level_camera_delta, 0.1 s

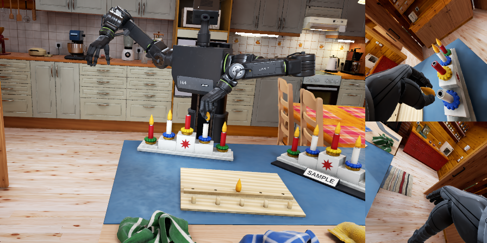R -335 144 1372, 0 100 0, -42 0 -91, 81, tips 13 -10 103, 18 89 104, 3 90 105, -11 90 102, -24 88 86. L 122 309 1237, 0 100 0, 92 0 40, 11, tips 13 -27 104, 20 -50 105, 6 -50 106, -8 -35 48, -18 -34 43. Base. Camera 480, 2 26 96, 100 -7 0

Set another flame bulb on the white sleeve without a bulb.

R500500500 L495501510500502500489t501487496i499506498m499507497r500500500l500500500 B500500500
